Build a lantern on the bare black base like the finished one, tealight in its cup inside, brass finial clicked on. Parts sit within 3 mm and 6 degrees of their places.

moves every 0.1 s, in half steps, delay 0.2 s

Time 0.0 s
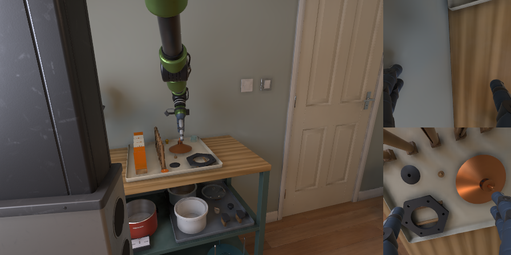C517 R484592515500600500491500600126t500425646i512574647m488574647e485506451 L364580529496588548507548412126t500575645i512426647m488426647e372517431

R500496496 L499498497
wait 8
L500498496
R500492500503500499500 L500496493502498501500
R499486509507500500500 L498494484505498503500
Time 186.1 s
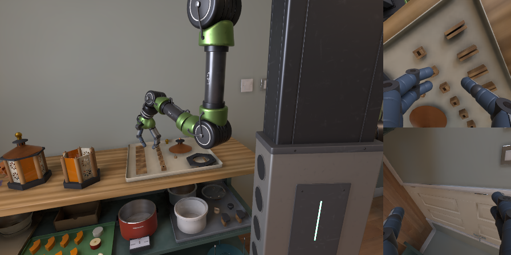C517 R638564517508553584505415553126t500425646i512574647m488574647e627558402 L449597489505600501409504541042t500530645i512471647m488471647e518559418

L653544558502556501500
L653542558501556503500
L645540555501554503500
L634538551501550503500
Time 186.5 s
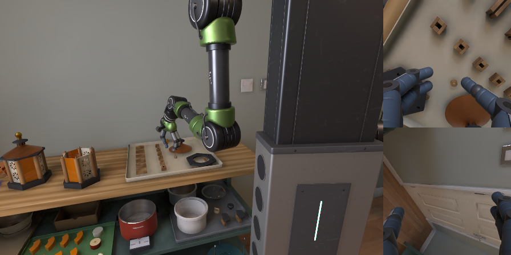C517 R639564517508553584505415553126t500425646i512574647m488574647e627558402 L474604499502600500425502567042t500530645i512471647m488471647e522559410

L612532541502542501500
L585524531500532500500
L555516521501520498500
L531508511
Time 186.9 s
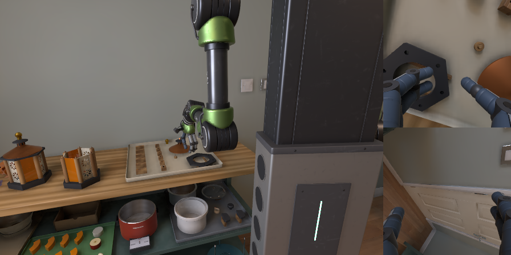C517 R639564517508553584505415553126t500425646i512574647m488574647e627558402 L496610507500600499447500585042t500530645i512471647m488471647e520559407

hold
hold
hold
L498498499
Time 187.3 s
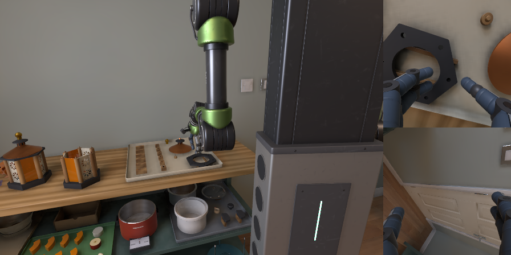C517 R639564517508553584505415553126t500425646i512574647m488574647e627558402 L503612510500600500455501589042t500530645i512471647m488471647e519559408

L498502499i500501500
L498516499t500496499i500503499m500503499
L501534498t500501500i500501500m500501500
L501544498t500497500i500503500m500503500
L501546498t500501501i500499501m500500501
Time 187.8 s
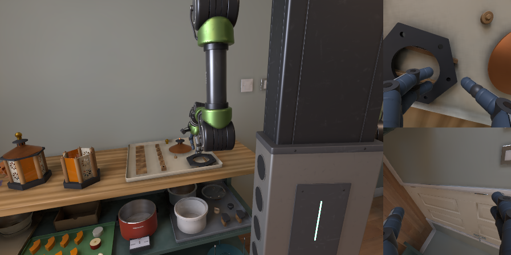C517 R639564517508553584505415553126t500425646i512574647m488574647e627558402 L503613510501600500455500589040t500529645i512472646m488472646e519559408

L501532498i500499500
Li500499500m500499500
hold
Lt500496500i500504500m500505500
